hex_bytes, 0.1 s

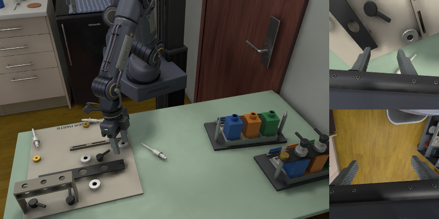R -462 470 1425, 0 100 0, 47 0 -88, 110. L -146 703 690, 12 99 -11, 33 7 94, 54. Base. Camera 775, 0 62 78, 100 -1 0

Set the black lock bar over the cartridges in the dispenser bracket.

80080080080080080000087A7717E47E6828727814800800800
